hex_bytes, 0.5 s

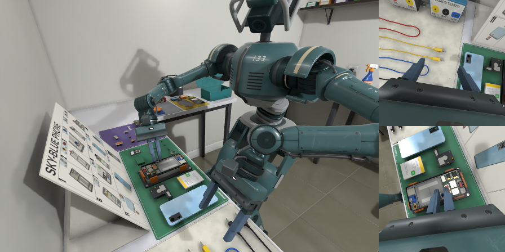R -129 398 542, 22 82 -53, -92 0 -39, 10. L 51 371 273, -49 83 -28, -51 0 86, 81. Base. Camera 454, -1 45 89, 100 2 0

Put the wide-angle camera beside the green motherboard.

9AD9099838CF8106D9EC6800800800800800800437800800800
